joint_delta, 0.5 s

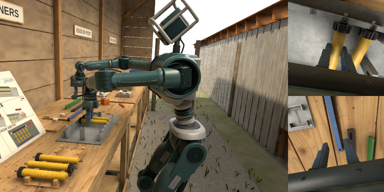R joints 93 37 -101 60 -81 83 -64, 593 -293 103, 1 5 -100, 100 -7 0, 34. L joints 85 9 -99 79 -93 79 64, 472 -18 37, 0 0 -100, -13 -99 0, 22. Torso joints 413. Base. Camera 254 1105 421, -6 -98 -20, -100 5 6

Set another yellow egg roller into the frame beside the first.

L500500499501499499501518 B500500500
